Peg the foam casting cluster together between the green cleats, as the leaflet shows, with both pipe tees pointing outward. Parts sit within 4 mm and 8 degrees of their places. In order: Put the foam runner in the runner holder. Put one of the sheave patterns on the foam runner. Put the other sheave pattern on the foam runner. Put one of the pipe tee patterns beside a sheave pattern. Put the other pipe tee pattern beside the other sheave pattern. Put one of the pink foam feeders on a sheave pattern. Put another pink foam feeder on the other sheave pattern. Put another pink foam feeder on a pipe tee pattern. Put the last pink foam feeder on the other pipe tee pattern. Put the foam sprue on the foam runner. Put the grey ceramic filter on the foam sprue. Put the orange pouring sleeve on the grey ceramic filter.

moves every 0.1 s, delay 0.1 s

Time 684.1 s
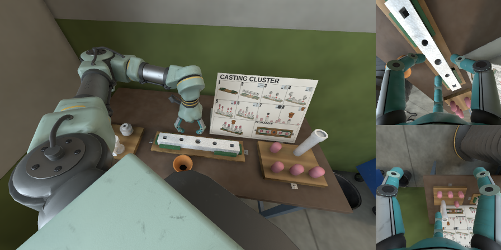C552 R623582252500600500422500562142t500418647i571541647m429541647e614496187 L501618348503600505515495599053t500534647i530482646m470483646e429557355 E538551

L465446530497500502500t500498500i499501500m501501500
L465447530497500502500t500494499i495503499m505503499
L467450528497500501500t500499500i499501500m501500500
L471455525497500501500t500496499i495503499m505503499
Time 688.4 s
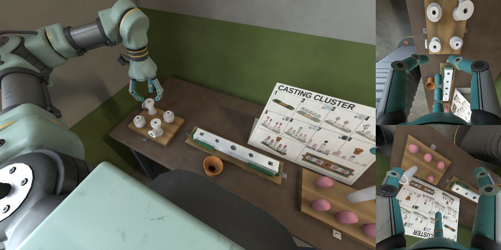C552 R613582286500600500408500538142t500418647i571541647m429541647e622496221 L448591354500600500487500599047t500532647i527484647m473484647e386545321 E522552

E401505
E434503
hold
hold
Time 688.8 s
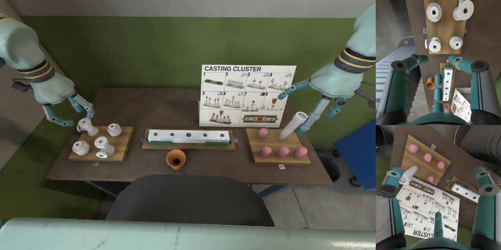C553 R583581327500600500400500499142t500418647i571541647m429541647e617495270 L404591325500600500449500586047t500532647i527484647m473484647e361544271 E499553

hold
hold
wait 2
L501503502
L501508506500501500500
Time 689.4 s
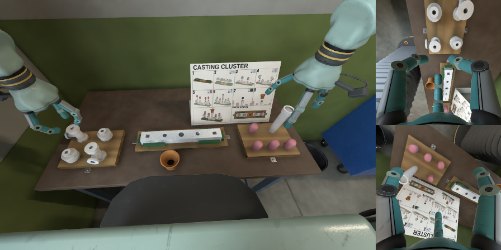C554 R580581329500600500400500496142t500418647i571541647m429541647e615495273 L402591322500600500447500585047t500532647i527484647m473484647e360544267 E497553

L501519515500502500500
L501529523500504500500
L501539530500505500500
L501547535500506500500
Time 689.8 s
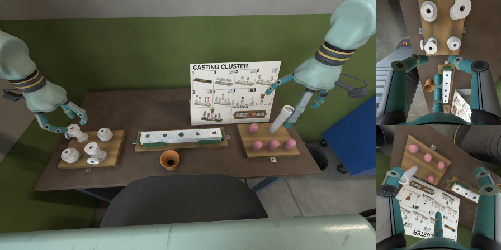C553 R580581329500600500400500496142t500418647i571541647m429541647e615495274 L402597327500600500449500586047t500532647i527484647m473484647e361546270 E497553

L501553536501506500500
L501556534501506500500
L500554529
L500550522
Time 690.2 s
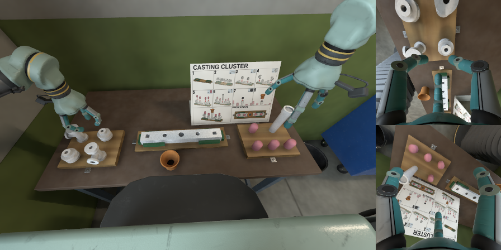C554 R580581329500600500400500496142t500418647i571541647m429541647e615495273 L403616340500600499455501589047t500532647i527484647m473484647e365554279 E497553

L500538514
L500526507
L501514502
L501508500
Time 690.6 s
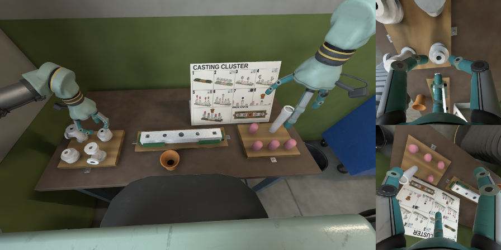C554 R580581329500600500400500496142t500418647i571541647m429541647e616495273 L403627343500600500456500590047t500532647i527484647m473484647e367559282 E497553

hold
L500501499
L500500499
hold
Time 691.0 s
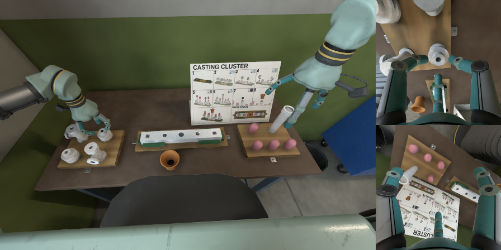C554 R580581329500600500400500496142t500418647i571541647m429541647e616495273 L403628344500600500455500590047t500532647i527484647m473484647e367560283 E497553

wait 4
L500499498
hold
hold
L500502499
L500505499
L499512499
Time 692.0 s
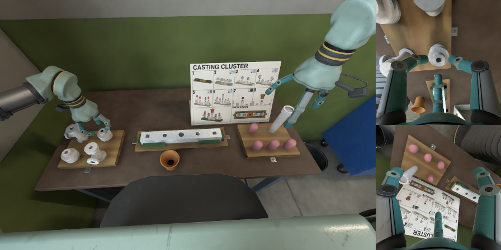C554 R580581329500600500400500496142t500418647i571541647m429541647e615495273 L402629343500600500455500590047t500532647i527484647m473484647e367560282 E497553

L499517499t500496500i496502500m504502500
L499518499t500488500i490506500m510506500
L500514499t500497499i495503499m504503499
L500508499t500498500i498501500m502501500
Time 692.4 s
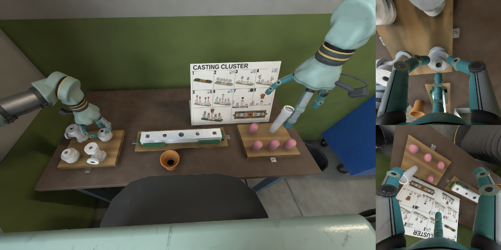C554 R580581329500600500400500496142t500418647i571541647m429541647e616495273 L402634343500600500455500589032t500524646i521488647m479488647e368563282 E497553

Lt500499500i499501500m501500500
L500501499t500494499i495503498m506503498
Lt500498500i497501500m502501500
Lt500499500i498501500m502501500
